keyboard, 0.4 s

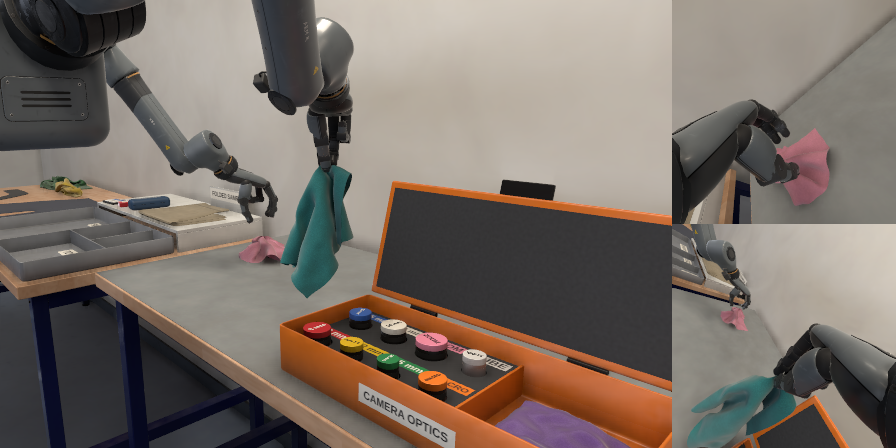R -17 86 912, 3 97 26, 12 -26 96, 0, tips 16 35 124, 24 49 124, 6 49 124, -14 43 56. L -199 270 1363, 12 99 8, -79 15 -59, 42, tips 17 -18 123, 26 -76 124, 6 -76 125, -13 -40 67. Camera 397, 0 21 98, 100 0 0

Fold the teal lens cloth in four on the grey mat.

R> a5 f8 w47 e7
